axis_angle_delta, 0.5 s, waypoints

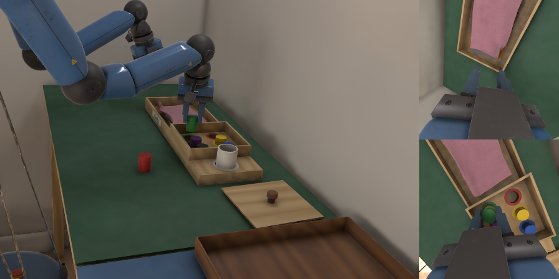R 578 8 86, 9 29 -95, 95 -30 0, 31. L 543 317 111, 35 0 -94, -92 -18 -34, 40. Base. Camera 156 -1178 563, 35 85 -39, 94 -33 11

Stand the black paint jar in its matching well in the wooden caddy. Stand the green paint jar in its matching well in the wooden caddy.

right position: 0.0 0.0 -1.6; rotation: 0.02 -0.01 1.00 0.5; gripper: 2.8
left position: 0.0 0.0 0.1
base: 0.0 0.0 0.0
